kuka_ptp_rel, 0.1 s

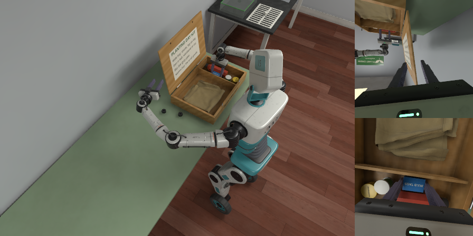R joints 80 45 -86 61 -89 83 -84, 570 -357 45, -2 10 -100, 99 17 0, 69. L joints 81 46 -77 57 -20 57 111, 677 178 307, 39 -91 -15, 88 41 -22, 48. Torso joints 349. Base. Camera -254 994 1621, 39 -43 -81, -73 -68 0

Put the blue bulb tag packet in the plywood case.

R: PTP_REL {A1 -0.40, A2 -0.21, A3 -0.05, A4 -0.28, A5 -0.08, A6 -0.43, A7 -0.10}
R: GRIP(66.3)
